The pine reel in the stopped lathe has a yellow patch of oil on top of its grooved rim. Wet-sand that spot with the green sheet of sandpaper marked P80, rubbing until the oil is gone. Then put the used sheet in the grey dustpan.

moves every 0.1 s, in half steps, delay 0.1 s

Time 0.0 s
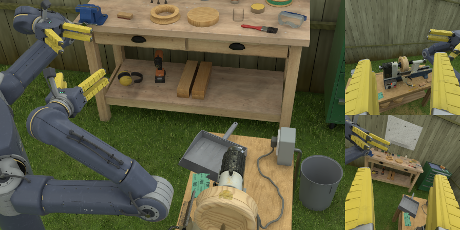C541 R427693517521507597596481480110e476747446 L414693566584507445448480417110e372741668

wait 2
R500502504
R499504510496498498500e500500498
R497506518494496498500e498500496
R497508522492494496500e498500494
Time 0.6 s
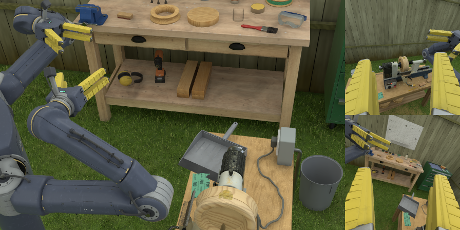C541 R426694519520509598596479482110e476747445 L414693566584507445448480417110e372741668

R496512528492490496500e498502494
R496516536490488495500e498502494
R493520542490488495500e498500494
R493524546488486495500e498500492
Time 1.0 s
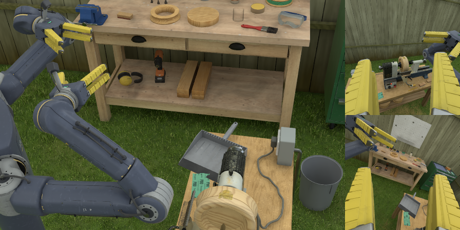C541 R425697526513515598596475491110e476747444 L414693566584507445448480417110e372741668

R493528548488484497500e499502490
R493532552488482499500e497502488
R493538554488480501500e497502488
R495542556488478505500e497504486
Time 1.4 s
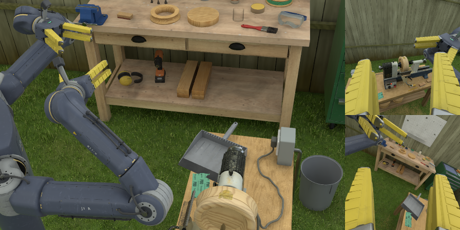C541 R423704537501524597596473506110e475747442 L414693566584507445448480417110e372741668

R495548556490478507500e497504484
R497550556491480512500e497504484
R501554554493480514500e497506484
R507556551495482518500e495508482
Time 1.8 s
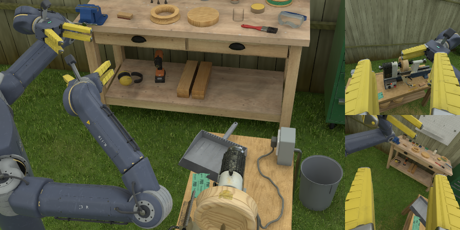C541 R423715549484531594596482522110e475748439 L414693566584507445448480417110e372741668

R511556549497484522500e495506482
R517558547499486524500e495506480
R525560546500490528500e495508480
R534562540502496530500e493508478
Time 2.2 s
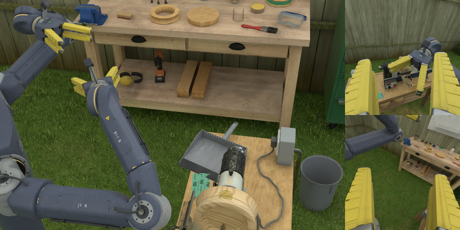C541 R426727560469528591595499532110e474749435 L414693566584507445448480417110e372741668

R544562537502502530500e493508478
R552564533504506530500e493508478
R562566528506512530500e493508476
R571570520506516528500e491508475
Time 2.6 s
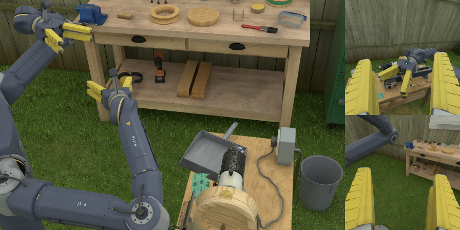C541 R437741567467518593594520529110e472751430 L414693566584507445448480417110e372741668

R577574513506520526500e491506475
R584578507505524524500e491506475
R586580499505526522500e491504477
R589582491503528520500e491500477
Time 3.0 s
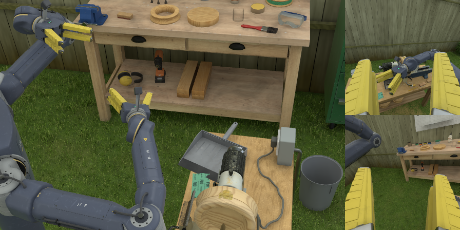C541 R454757569480509598592536515110e471754425 L414693566584507445448480417110e372741668

R587582483501528516500e491498479
R584580477501528514500e491498479
R580578471501530510500e491496481
R574574468500528508500
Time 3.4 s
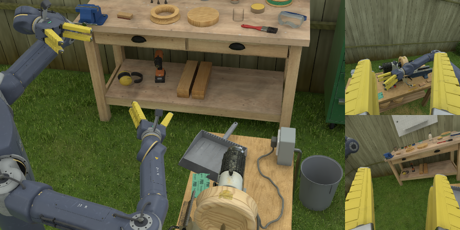C541 R472774565500506600589546497110e469756421 L414693566584507445448480417110e372741668

R566570466498526508500
R556564465496524506500
R548554467496522504500e496488492
R540544470498518502500e496490494
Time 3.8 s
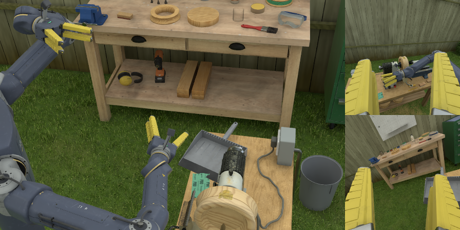C541 R484788558517508598585550481110e468757418 L414693566584507445448480417110e372741668

R531536476498514502500
R521526483498510502500
R513514491
R506506494498502500500
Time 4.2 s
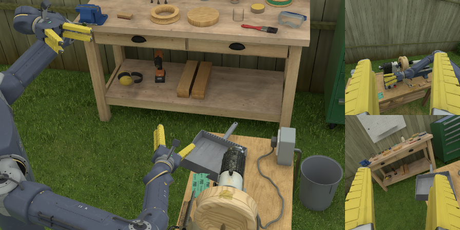C541 R489794554524510597583550475110e467757417 L414693566584507445448480417110e372741668

hold
hold
hold
R502508504498504502500
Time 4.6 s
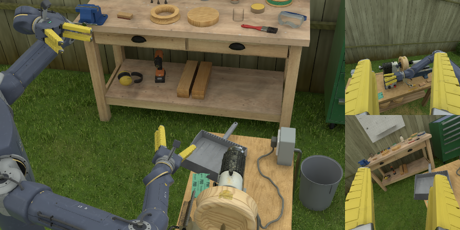C541 R490794554524510596583550474110e467757417 L414693566584507445448480417110e372741668

R504518508494510502500
R507532510490516501500
R511542513486522501500
R515550515484526501500
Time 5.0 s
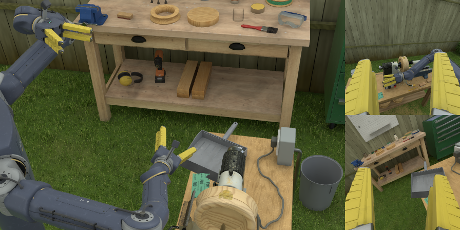C541 R491800556534517592579549462110e470751424 L414693566584507445448480417110e372741668

R517556517482530503500e524488568
R517558517480532503500e522512565
R515560515480532503500e522520567
R513560517480532503500
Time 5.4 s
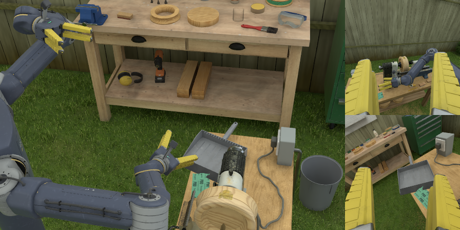C541 R495812559553529580567543440110e475752438 L414693566584507445448480417110e372741668

R515558517480532503500
R515558517480530503500
R515558517480530503500
R515556517482532503500
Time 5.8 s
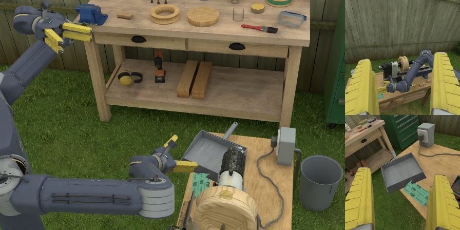C541 R498825563568540561551534421110e478756456 L414693566584507445448480417110e372741668

R515556517482532503500e504524592
R515558517482532503500
R515558517480532503500
R513558517480532503500
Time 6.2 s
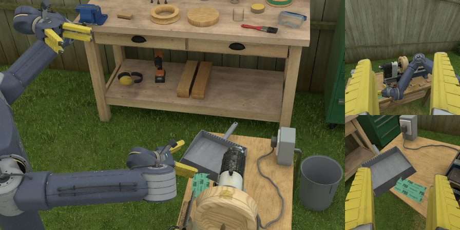C541 R501837566579549538531523408110e478762475 L414693566584507445448480417110e372741668

R515556515482530503500
R515556515482530503500
R515556515482532503500e479536587
R511552517482528503500
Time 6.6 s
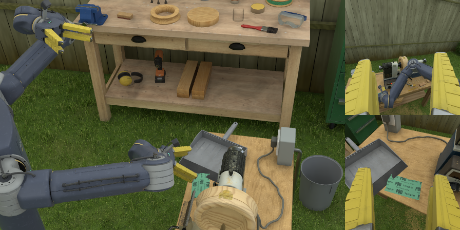C541 R504849570583554512509510401110e474770493 L414693566584507445448480417110e372741668

R509544515484524503500
R508534508488520501500
R506524506494514502500
R502510504498506500500
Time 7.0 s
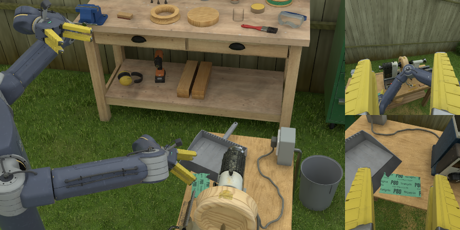C541 R506857572583555495494501400110e470777504 L414693566584507445448480417110e372741668

hold
hold
hold
R508512498500500500460
